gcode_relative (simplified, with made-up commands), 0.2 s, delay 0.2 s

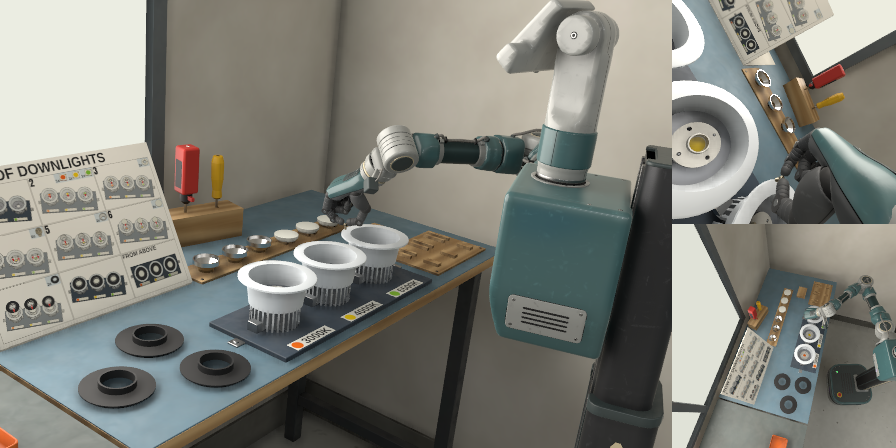R 476 -354 125, 0 -30 -95, 100 0 0, 0, tips 17 35 106, 19 54 108, 6 43 70, -10 41 62, -22 40 56. Base. Camera 1 1110 664, 30 -89 -33, -93 -35 9

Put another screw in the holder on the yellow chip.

G91 G1 X-2.7 Y24.0 Z-19.1 A0.1 B0.3 C-1.5 S0.0
